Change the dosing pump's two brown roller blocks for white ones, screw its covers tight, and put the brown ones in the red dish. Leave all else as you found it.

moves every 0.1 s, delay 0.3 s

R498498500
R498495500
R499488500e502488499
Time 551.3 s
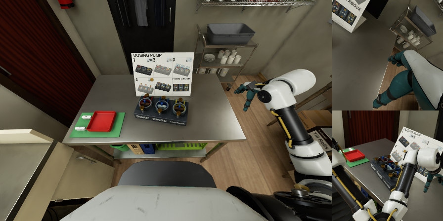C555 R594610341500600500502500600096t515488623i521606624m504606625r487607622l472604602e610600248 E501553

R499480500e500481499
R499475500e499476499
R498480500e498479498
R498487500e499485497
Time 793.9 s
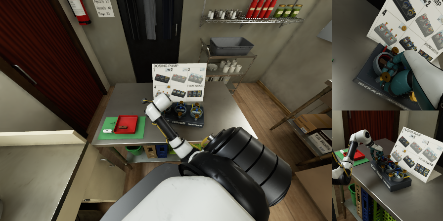C551 R495647367500600500505500600017t516530624i524562626m505563625r490540559l479539554e530635282 E460550

R499499499500447501500
R499499499499449501500i497484494r499501499l500501499
R499499499499450500500
R499499499500450500500
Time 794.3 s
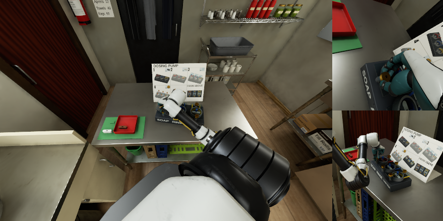C551 R494647366501600501433500575017t516531624i524563626m505563625r491541557l479540552e560625292 E460550

R499499499500450501500r500502499l500501500
R500499499499450501500
R499499499499448500500
R499499499500444500500
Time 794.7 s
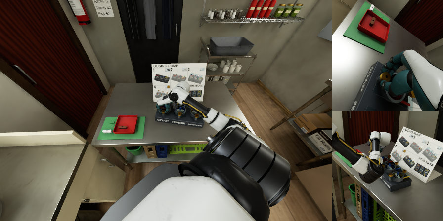C551 R494647366500600501401500513016t514531624i524562626m505563625r490541556l479541551e571610305 E460550

R499498498500452500500
R499498498500473500500
hold
hold
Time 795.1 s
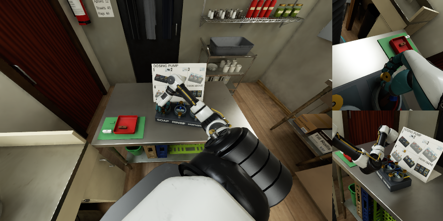C551 R494647366499600500419499442016t514531624i524562626m505563625r490543556l478542551e554612314 E460550

Rt503522492i498488496m500491496
R499498498500505499500t501509498i499495499m500496499
R499499498500524499500t500499500i500501500m500501500
R500499499501545499500t500498500i500504500m500503500
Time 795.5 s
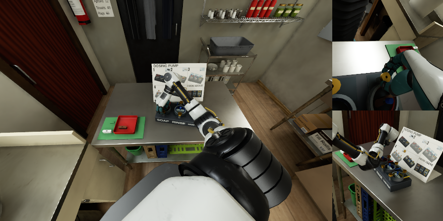C551 R494647366499600500428499431016t514531624i524562626m505563625r490543556l478542551e546612316 E460550

R501499499501554500500t501496500i500506500m500506500
R500498499501554501500t501493500i499509500m500509500r500499502l500500502
R499498499500552501500t501495500m501508500r500498506l500499503
R498498499501550501500i499503500m501502501r500498504l501498506
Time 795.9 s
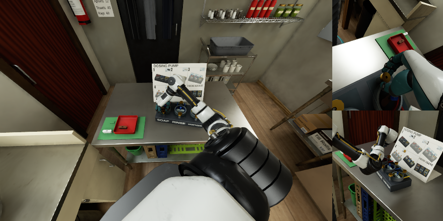C551 R494647366501600500406501465022t513528625i525564626m505565625r490543556l478542551e556612313 E460550

R497498500501550501500t501500500m501499500r500497504
R497498499501551501500r500498504l500500503
R498497499501552501500i500499500l500500502
R498497500501553500500l500500502
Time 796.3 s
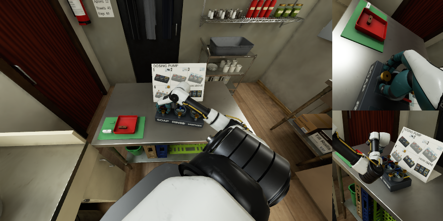C551 R494648366501600500407501536034t514523625i524571626m506572626r490541561l479540555e571610304 E460550

R498497500501553500500r500501502l501499502
R498498500501555500500
R499498500501556499500
R499497500501558499500
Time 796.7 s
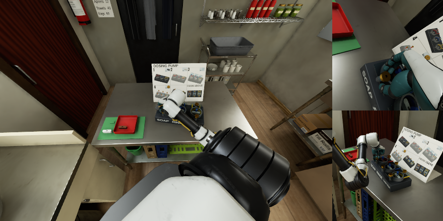C551 R494647366499600499454500589033t515523625i524570626m506571625r490539564l478540558e559625291 E460550

R499497500500559499500r500500501
R499497500500560499500
R500497500501559498500
R500497500501542498500
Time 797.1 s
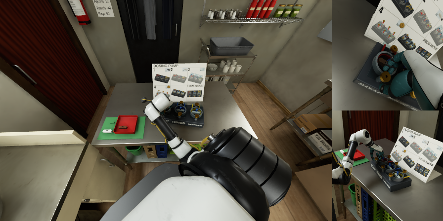C551 R494648366499600499531501595033t515523625i524570626m506571625r490540565l479539559e528635282 E460550

R500497500501520499500
hold
R501497498
Rt500503500i500497500m500498500
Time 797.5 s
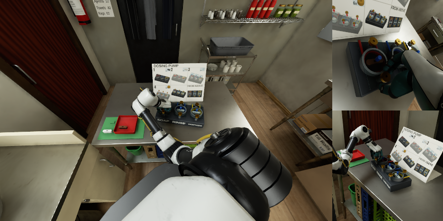C551 R495648366499600499584501554033t515523625i524570626m506571625r490540566l479539559e510630287 E460550

Rt500506500i500494500m500490500
Ri500494500
Rt500506500i500494500m500495500
Rt500505500i500498500m500500499
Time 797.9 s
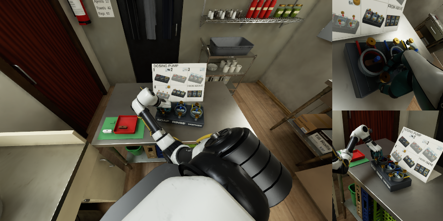C551 R495647366499600500585501553030t515524625i524569626m506570625r490540566l479539559e509630288 E460550

Rt500507498i499495498m500496498r500500499
Rt501516495i499491497m500491497r500500497l500500498
Rt502520493i498489496m499489496
Rr500500497l501500497
R499498499501484500500i498489496m500490496r500500497
R500498499501461500500i499489497r500500497l501500497
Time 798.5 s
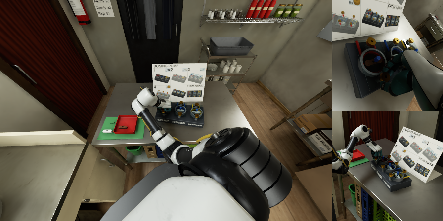C551 R495647366500600500585501553019t515529625i524564625m506563625r490540565l479539559e509630288 E460550

R500498499501446500500t502520493r500500497
R500498499501442500500t502523492i498488497m499489496r500500497l500500498
R499498500500442500500t502526491i497486496m499487495r500500497l500500498
R499498500500443500500t502523492i497487496m499489496l500500498
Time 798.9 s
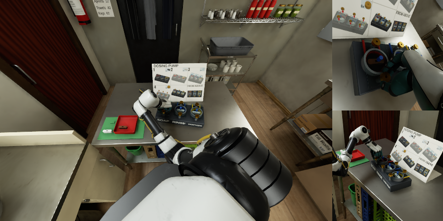C551 R495647366500600500569500572018t515530624i524563625m506562625r491540562l479539556e514632284 E460550

R499499499501445500500t502526490i498486495m500488495r499501498l500501498
R499499499501446500500t502528489i498486495m500488494
R499499498500447500500
R499499498499448500500m500487494r500502499l500501499
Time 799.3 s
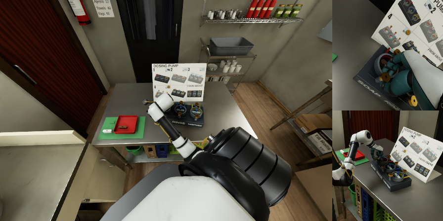C551 R494647367500600500494500600017t516530624i524563626m506561625r491539558l479539553e537634283 E460550

R499499499499449500500
R499499499499450501500
R500499499499451501500
R500499499499452500500r500502499l500501500
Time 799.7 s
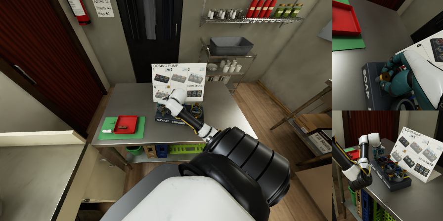C551 R494647366501600501426500568017t515531624i525563626m506562625r490540557l479541552e566620295 E460550

R500499498499450500500
R500499498499448500500
R500499498500445500500
R499498498500452500500t505524491i497487495m500487494
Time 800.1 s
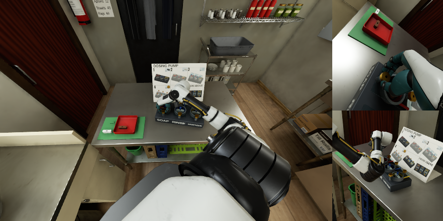C551 R494647366500600501400500504017t514531624i525563626m506562625r490542556l478541551e569609307 E460550

R499498498500473500500t505526490i497486495
R500498497500492499500t504527489m499487494
Rt503528489
hold
